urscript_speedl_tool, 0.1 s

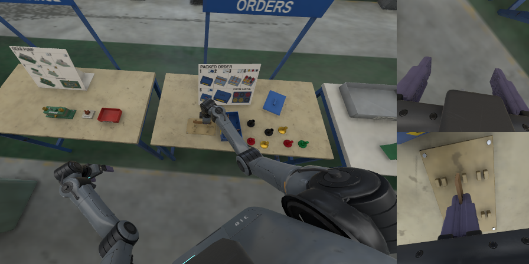R 53 841 401, 0 100 0, -8 0 -100, 3. L -547 790 48, 0 100 0, 86 0 51, 94. Base. Camera 925, 0 93 36, 100 0 0

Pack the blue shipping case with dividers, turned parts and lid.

speedl(in_tool([0.191, -0.041, -0.094, -0.02, -0.01, -0.13]), a=5) # right
rq_move(255) # right
speedl(in_tool([0.000, 0.000, 0.000, 0.00, 0.00, 0.00]), a=5) # left
rq_move(0) # left
set_base([0.000, 0.000, 0.00])
